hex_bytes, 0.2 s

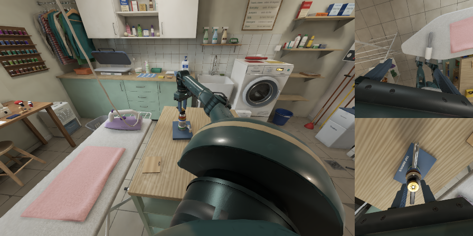R 33 375 686, 0 100 0, -69 0 -72, 35. L -515 138 -149, 0 100 0, 53 0 85, 110. Base. Head -58 33. Camera 566, 0 55 84, 100 0 0

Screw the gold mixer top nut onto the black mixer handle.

7FD8068007FF7FF69AAE6800800800800800800000800800800800800
